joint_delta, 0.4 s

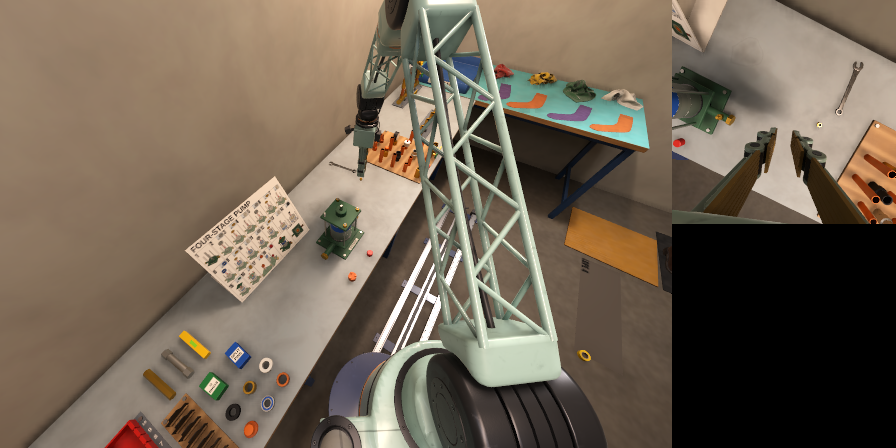R joints -3 60 84 0 38 -70, 919 53 971, -3 0 -100, 96 -28 -3, 29. Torso joints 343. Base. Head -2 55. Camera 52 207 1761, 58 -2 -82, -4 -100 0

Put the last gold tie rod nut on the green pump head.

R510584359497543445500 B500500500
